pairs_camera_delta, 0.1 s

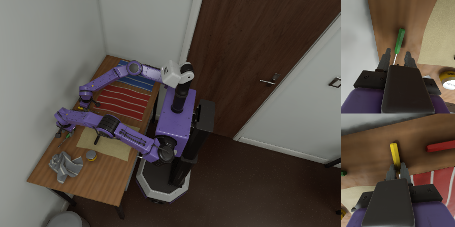R -590 -32 1425, -31 51 80, 21 -79 58, 17. L -644 118 1270, -31 51 81, 89 46 5, 41. Base. Camera 1365, 14 -56 -82

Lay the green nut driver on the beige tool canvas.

R: position x=+0 y=+0 z=+0 grip=-6 | L: position x=-1 y=+1 z=+2 rotation rx=-0.2 ry=+0.1 rz=-0.1 grip=-3 | base forward=+0 left=+0 turn_left=+0.0
